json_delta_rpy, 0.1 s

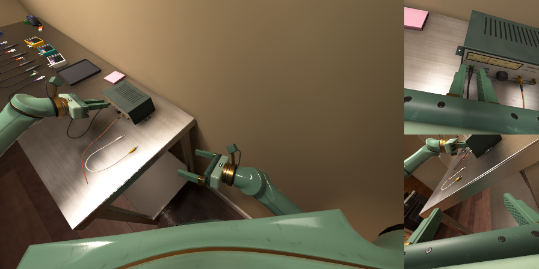R 344 12 872, 46 87 -19, 75 -50 -43, 110. L 625 362 905, 60 -60 -54, -71 -71 0, 20. Head -6 57. Camera 143 -7 1345, 55 -5 -84, -10 -100 0

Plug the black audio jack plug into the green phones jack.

{"right": {"position": {"x": 0.0, "y": 0.1, "z": 0.0}}, "left": {"position": {"x": -8.4, "y": 8.4, "z": 13.4}}}
